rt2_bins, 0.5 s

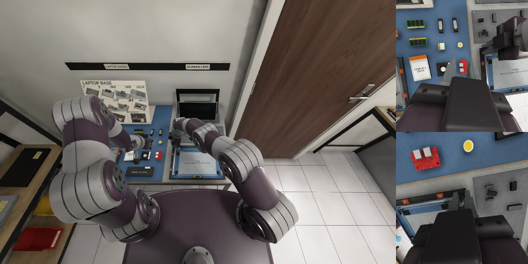R 486 150 33, 1 25 -97, 100 0 1, 15. L 434 264 144, 51 -13 -85, -26 -96 -1, 30. Base. Head 0 55. Camera 15 2 846, 57 0 -82, 0 -100 0

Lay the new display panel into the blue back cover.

0 128 123 155 128 127 127 214 128 128 128 128 128 128 175 128 128 128 128 128
